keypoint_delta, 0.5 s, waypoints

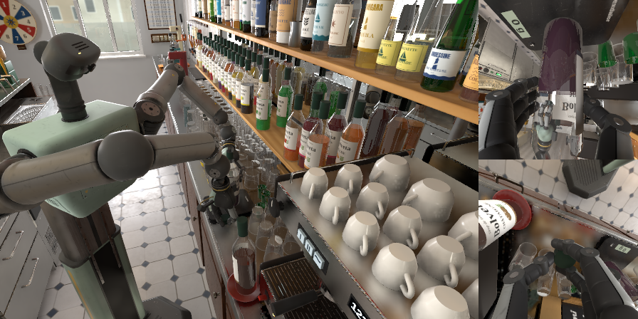R -41 667 699, 10 99 7, -70 2 72, 27, tips 0 -13 143, 23 -2 145, 0 32 147, -23 1 145. L -37 687 971, 6 59 -80, 100 -1 6, 62, tips 0 42 145, 23 -38 147, 0 -38 147, -23 -38 146. Camera 850, 0 52 86, 100 0 0

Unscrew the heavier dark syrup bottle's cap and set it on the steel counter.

R513606505477502496511501486t500525486i500502501m500465486r500496498 L499502501485500499514500501t500465491i500520496m500521495r500522496
